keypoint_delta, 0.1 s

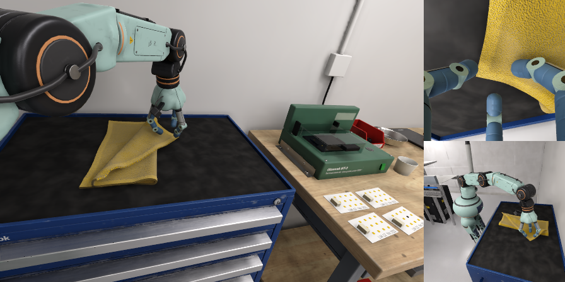R -79 330 652, 7 98 20, -76 -8 65, 40, tips 0 -28 146, 24 14 146, -24 14 146. Camera 364, 7 48 88, 99 -15 0

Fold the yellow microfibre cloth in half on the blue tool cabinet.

R499505500495501505503500500t500500500i500500500m500500500
